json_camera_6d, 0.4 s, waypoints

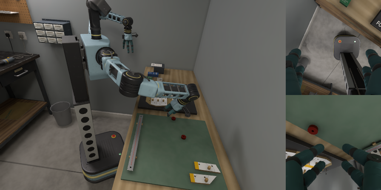R 165 98 924, -33 50 80, -82 27 -50, 31, tips 19 -24 131, 19 24 131, -19 23 131, -19 -23 131. L -131 -402 1339, -5 84 53, 40 51 -76, 112, tips 19 66 131, 19 -66 131, -19 -66 131, -19 66 131. Base. Camera 678, 5 -84 -54
{"right": {"position": [0.165, 0.098, 0.924], "rotation": [0.469, 0.821, -0.325, -0.821, 0.270, -0.503], "gripper": 0.031, "thumb": [0.019, -0.024, 0.131], "index": [0.019, 0.024, 0.131], "middle": [-0.019, 0.023, 0.131], "ring": [-0.019, -0.023, 0.131]}, "left": {"position": [-0.131, -0.402, 1.339], "rotation": [0.913, -0.178, 0.367, 0.405, 0.506, -0.762], "gripper": 0.112, "thumb": [0.019, 0.066, 0.131], "index": [0.019, -0.066, 0.131], "middle": [-0.019, -0.066, 0.131], "ring": [-0.019, 0.066, 0.131]}, "base": [0.000, 0.000, 0.000]}

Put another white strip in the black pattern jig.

{"right": {"position": [0.206, 0.152, 0.843], "rotation": [-0.242, 0.863, -0.443, -0.967, -0.175, 0.186], "gripper": 0.031, "thumb": [0.019, -0.024, 0.130], "index": [0.019, 0.024, 0.131], "middle": [-0.019, 0.023, 0.131], "ring": [-0.019, -0.023, 0.131]}, "left": {"position": [-0.131, -0.402, 1.340], "rotation": [0.913, -0.179, 0.366, 0.405, 0.507, -0.761], "gripper": 0.112, "thumb": [0.019, 0.066, 0.131], "index": [0.019, -0.066, 0.131], "middle": [-0.019, -0.066, 0.131], "ring": [-0.019, 0.066, 0.131]}, "base": [0.000, 0.000, 0.000]}
